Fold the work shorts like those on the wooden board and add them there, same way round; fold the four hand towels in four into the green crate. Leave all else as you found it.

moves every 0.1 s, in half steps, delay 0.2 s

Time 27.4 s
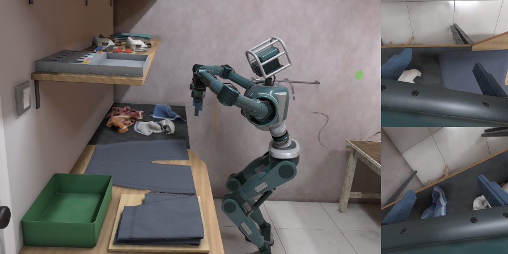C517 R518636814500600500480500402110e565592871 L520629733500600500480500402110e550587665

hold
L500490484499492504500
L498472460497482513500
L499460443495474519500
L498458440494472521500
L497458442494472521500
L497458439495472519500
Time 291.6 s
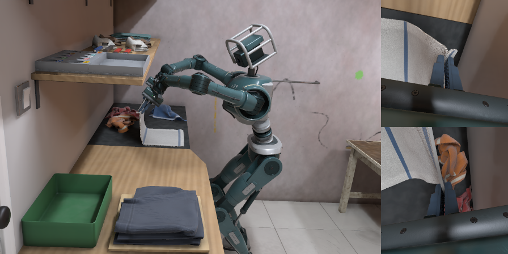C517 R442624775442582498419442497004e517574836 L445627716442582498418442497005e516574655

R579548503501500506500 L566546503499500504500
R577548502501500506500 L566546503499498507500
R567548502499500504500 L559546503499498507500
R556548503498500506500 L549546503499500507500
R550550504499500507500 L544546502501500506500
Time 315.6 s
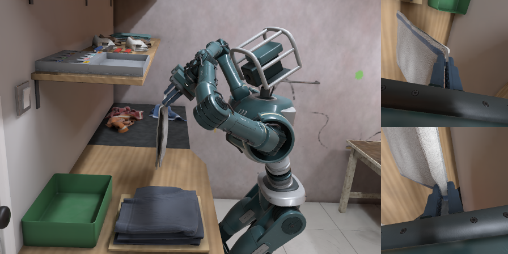C517 R481581623433574498426433497013e538538699 L482580578433574506426433498005e521564506

B504538500
B504538500
B504537500
B503535500
B503534499
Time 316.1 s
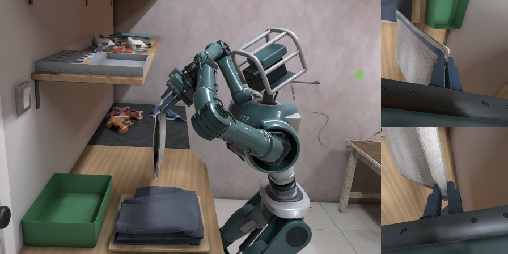C517 R479581602433574498426433497013e537538678 L481580557433574506426433498005e520564484

B503533499
B503533500
B503532500
B503530500
B503528500
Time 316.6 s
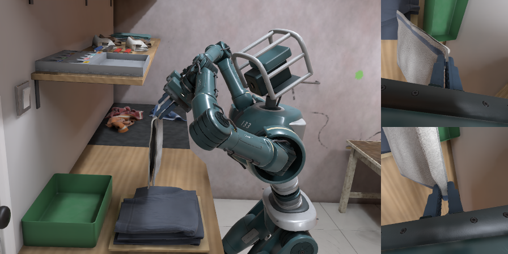C517 R478581584433574498426433497013e536538659 L480580538433574506426433498005e518564466

B503527500
B503526500
B502524500
B502522500
B502521500
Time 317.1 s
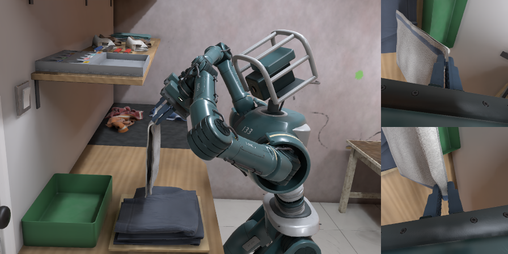C517 R477581569433574498426433497013e535538643 L479580523433574506426433498005e517564450

B502519500
B502518500
B502516500
B501514500
B501512500
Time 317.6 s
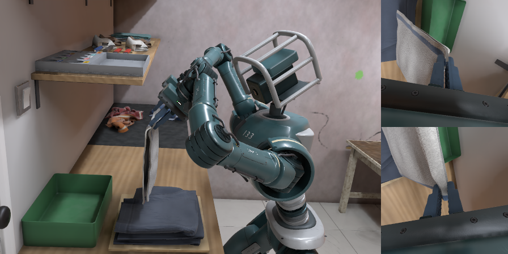C517 R476581558433574498426433497013e534538632 L478580513433574506426433498005e517564439

B501510500
B501508500
B500506500
B500504500
hold
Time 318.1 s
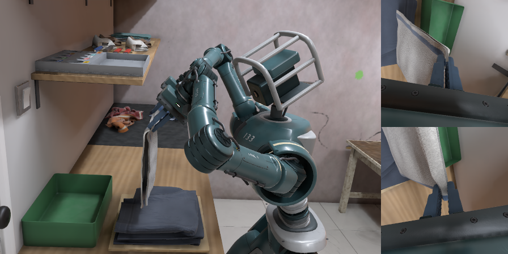C517 R476581552433575498426433497013e533538626 L478580507433574506426433498005e516564433

hold
hold
hold
hold
L500500500
hold
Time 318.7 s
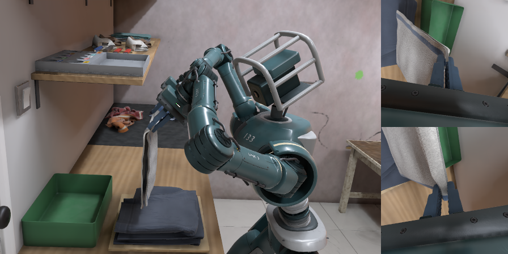C517 R476581552433574498426433497013e534538625 L478580506433574506426433498005e516564432

R493502499499500507500 L493500499499500507500
R482504496501500518500 L482502496500500520500
R477506497500500526500 L477502494499500527500
R475506496498500529500 L475502496498500529500
R477506497498500529500 L476502499498500529500
R477506497499500527500 L475502496499500527500
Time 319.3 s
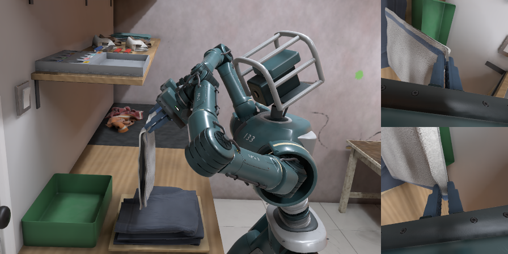C517 R473582551425566498434425497013e533538624 L474580506425566506434425498005e517566430

R460504496499500530500 L459502494499500530500
R434504497498498534500e474506482 L434502497499500537500
R417506496498498539500e463512476 L417504496499500540500
R414506496498500539500e454522474 L414502496499500540500
R420504496498500532500e454526477 L420502496498500532500
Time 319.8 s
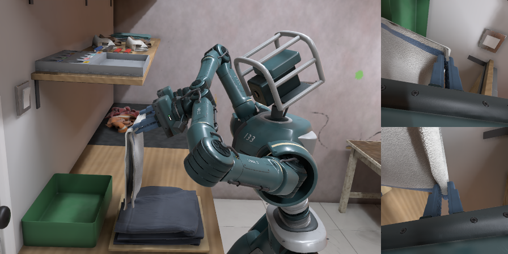C517 R462583550409542497458409498013e530538621 L464581505409542505458409499004e516571428

R427500499498500519500e464522484 L427500496498500519500
R432498500500500510500e470518487 L430498496499500512500
R433500498499500507500e471520485 L432500495501500508500
R438502498 L440502496501500506500
R449502501502500501495 L450504499
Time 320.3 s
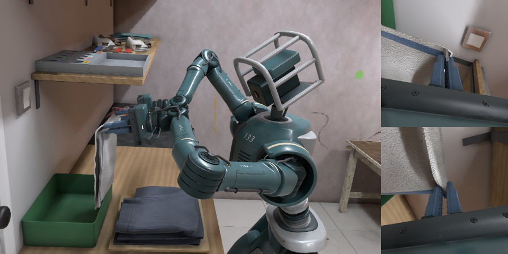C517 R441584549402520496480402499009e519544616 L442581504402520505480402500004e513578428

R456504501 L458504498500500500500
R460506499501500498500 L461504498500500497500
R472516501499502494500 L472516496499500494500
R490530503500502490500 L490532497500500490500e499502502
R503540502500500487500 L501542498501500488500
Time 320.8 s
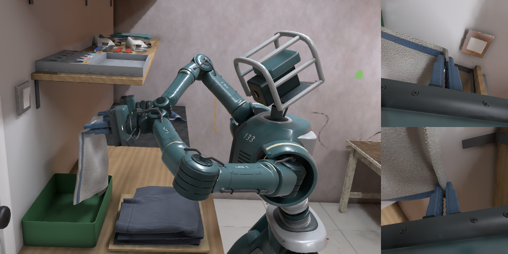C517 R427585549402519496481402499007e513548613 L429582504402519505481402500004e510581431

R508542503501500486500e496504499 L507542498503498487500
R506542502501502486500e495502496 L507544498501498486500
R506544502501502486500e494506495 L506544499498500486500
R506544502501500486500e494508498 L506546499500500484500
R506544502501500486500e491508498 L506544499501500486500
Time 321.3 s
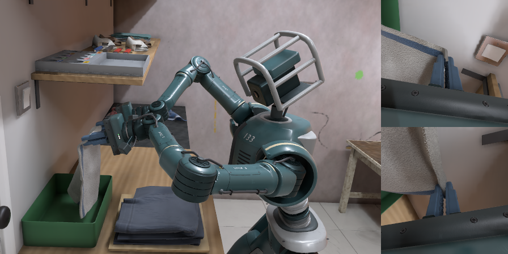C517 R427595549405530497470405499006e511550612 L428592504405529506471404499004e509582431

R492546501501500486500e485514493 L491544498501500486500
R467546500500500487500e477526490 L468548498501500486500
R452550500501502486500e468546493 L451550497500498484500
R447550499501502486500 L447550496500498484500
R444550500500500487500 L444550497500500490500
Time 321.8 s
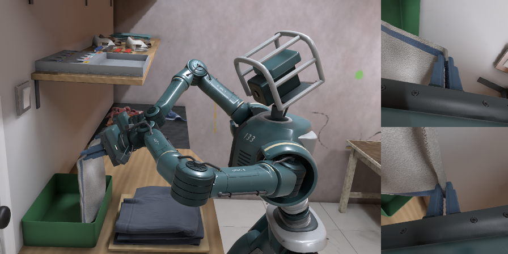C517 R424607549409541496459409498006e508554611 L426605504409541506459409499004e508586432

R439552500 L437552496499500494500
R434556499500500497500 L431556494501500496500
R433556498e468560473 L430556496
R437552499501500498500e472566478 L434554497
R444550500 L441552497
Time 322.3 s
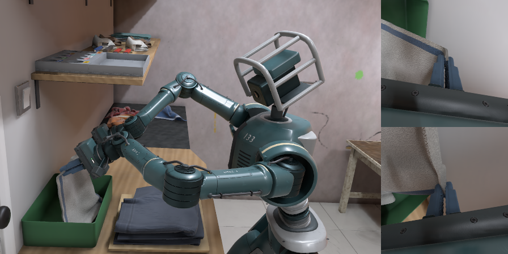C517 R409622548413549497451413498006e499567605 L410619503413549506451413498004e503592440

R449548501 L445550495
R450548499 L448548495
R462536500 L462538496
hold
L497500498
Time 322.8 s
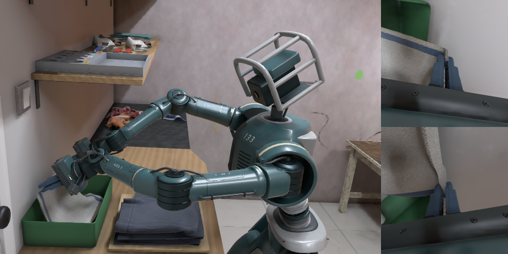C517 R393635548413550497450413498006e493583597 L393633503413549506451413498004e498600450

hold
hold
R498500503
hold
hold
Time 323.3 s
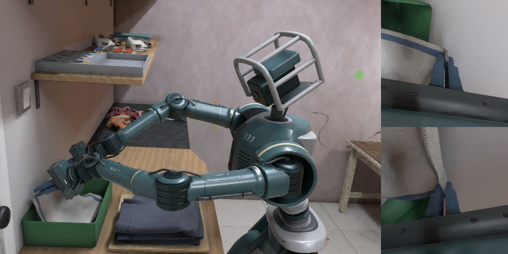C517 R391637547413550497450413498006e492585596 L391635502413549506451413498004e498601452

R503496502 L503496500
R520472503499502504500 L520472500499500502500e504478482
R538446504499502507500 L540446501499500507500
R546432503499500507500 L551436499498500509500
R546432503501500508500e518450535 L551436499499498507500
R545434505500500510500e521450532 L548436500501498508500
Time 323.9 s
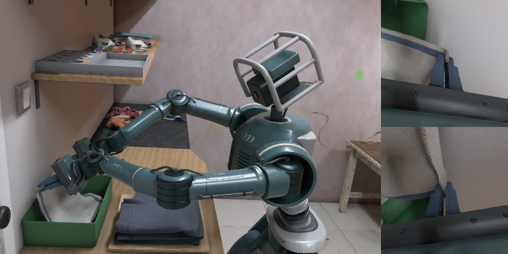C517 R395632548412547497453412498006e494580599 L396629503412547506453412499004e499598448

R545434505500500510500 L548434500500500510500
R546434503498502509500 L550434501500500510500
R548432504500502510500 L550436501500498510500
R552430505500500513500 L553434501499498512500
R556428503500500516500e530458526 L557432502499500514500
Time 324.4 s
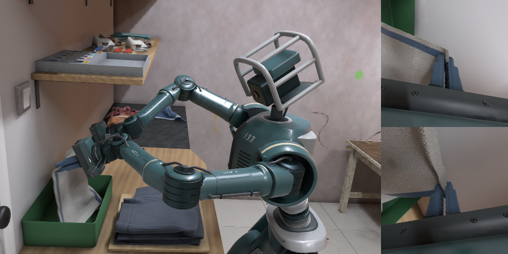C517 R408614548408540496460408499006e499568608 L410612503408539506461408499004e504591438

R559426503499502517500e531458522 L560430501499500517500
R560426504499502517500e531462522 L560432501498500519500
R560428504499500517500e533466523 L560432501498498519500
R560430504499500517500 L563434501499498517500
R566448503 L567450502501500511500e518476484
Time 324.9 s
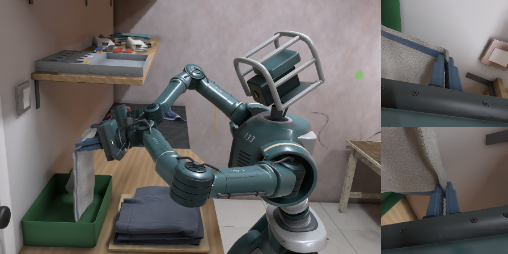C517 R424595549404527496473404499006e507558615 L425594504404527506473404500004e508585432

R572466505501502506500 L573464501501500506500e518472486
R575474505 L577474502
R575476505 L577476502500498503500
R575478505e531474512 L574476502
R575476505e534472509 L574474502
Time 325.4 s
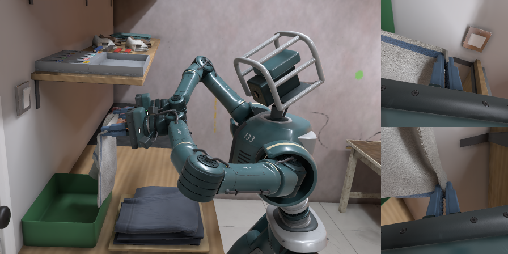C517 R443582549402518496482402499006e516550621 L444582504402518506482402500004e513579427

R573468504499502494500e539472512 L574468502501500493500
R570462504500502487500e543474513 L570462501501500486500
R568460505501500483500e546474516 L570458501499498482500
R565458505502500481500 L567458502499498482500
R555454505501502476500 L556454503501498476500
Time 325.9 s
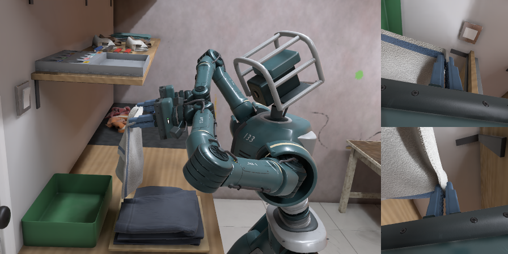C517 R463574550403523496477403500006e526543624 L464575505403523506477403499004e516572427

R543450503503502470500 L543450500501498470500
R539448502503502467500 L540448501500500467500e519452518
R537450501502500466500e511494496 L538450500502500466500e533444513
R530462501502500468500e491502493 L533462500500500467500e534448512
R522476502502500468500e486500489 L523476500502500468500e526460513
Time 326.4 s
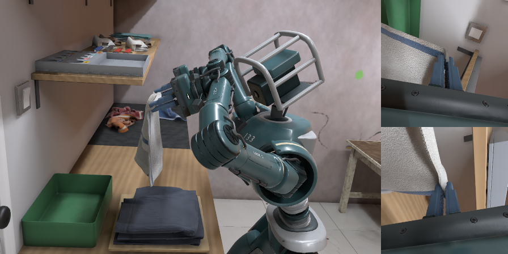C517 R477562551411545497455411498006e536538627 L478562506411545506455411499004e520560431

R516484502502500468500 L518482499502500468500e515470514
R514484501502500471500 L517484498501500470500e512474514
R510488500502500481500 L511490499499500482500e510484510
hold
hold
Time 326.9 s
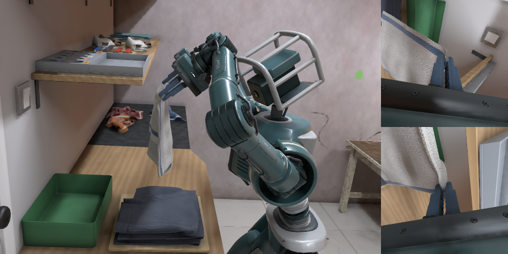C517 R484555551427568497432427497006e534537624 L485555506427568507432427498004e526549434

hold
hold
L500500500
hold
hold
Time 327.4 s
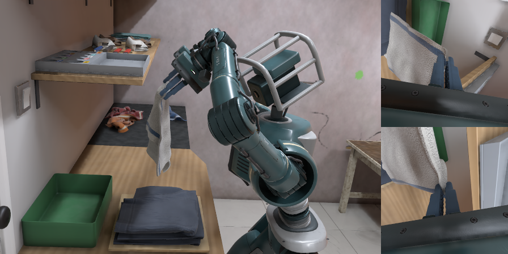C517 R484554551429570497430429497006e534537623 L486554506429570507430429498004e527549434

hold
hold
B500499500
B500497500
B500496500
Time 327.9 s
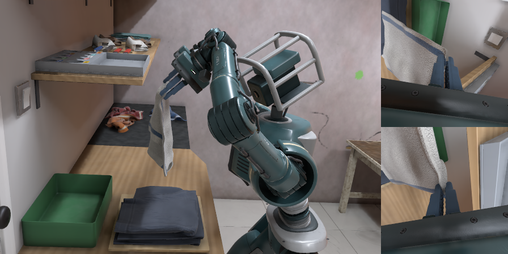C517 R484554551429570497430429497006e534537623 L486554506429570507430429498004e527549434

B499494500
B499492500
B499491500
B499490500
L500500497 B499488500
